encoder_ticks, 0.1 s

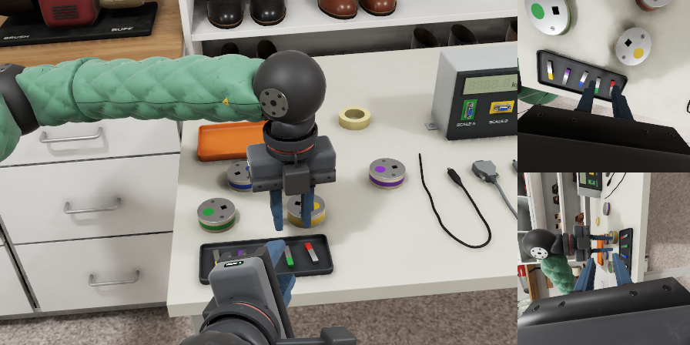R joints 61 -3 -68 113 -142 55 -81, 525 444 141, 20 93 -31, 25 -36 -90, 31. L joints -35 84 47 119 -89 102 -53, 536 613 63, 0 0 -100, 98 20 0, 29. Torso joints 443. Camera 552 14 585, -8 80 -59, 100 6 -5
2743,2019,1280,3338,432,2676,1123,31,1648,3001,2578,3407,1030,3211,1446,29,443

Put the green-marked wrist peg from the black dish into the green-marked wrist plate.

2765,1988,1250,3318,394,2675,1090,31,1649,3001,2579,3407,1032,3212,1447,29,442
